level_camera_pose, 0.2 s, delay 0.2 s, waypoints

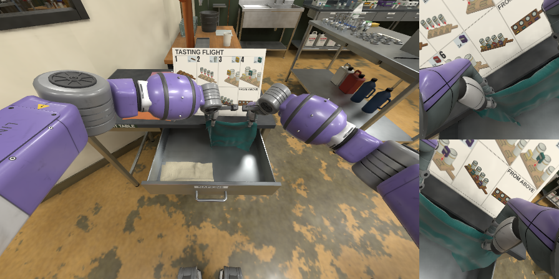R 179 437 467, 0 100 0, 0 0 100, 0, tips 15 35 125, 20 48 125, 4 47 125, -13 47 122. L 15 437 469, 1 100 0, 0 0 -100, 0, tips 15 -38 126, 22 -51 126, 4 -48 126, -12 -47 122. Base. Head 0 50. Camera 1330, 0 77 64, 100 0 0
R545609367500600500500500600000t500500500i500500500m500500500r500500500 L504609367501600500500500400000t500500500i500500500m500500500r500500500 B500500500 E500500

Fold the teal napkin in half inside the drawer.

R549611362500600500500500600000t501512496i500495498m501498499r500501500 L508611363501600500500500400000t501485495i499509497m500505497r500499500
